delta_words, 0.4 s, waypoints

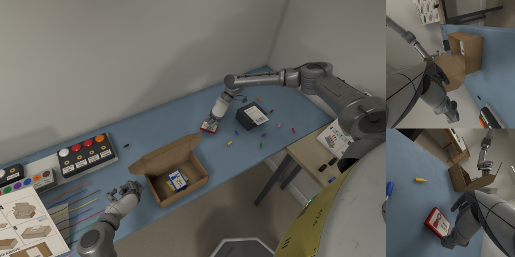R 107 877 723, -39 91 13, -39 -4 -92, 46, tips 12 8 133, 16 94 135, 7 47 80, -11 44 71. L -241 766 323, -42 39 82, -89 0 -46, 30, tips 14 -19 122, 17 -82 124, 6 -47 81, -11 -43 71. Base. Camera 927, 1 79 61, 100 -2 0

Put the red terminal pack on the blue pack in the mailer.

R left 3 down 39 near 2 ccw 1 open 1t501500500i500499499m500500500r500500500 L left 1 tipaway 0t500500500m500500500r500500499 B500500500
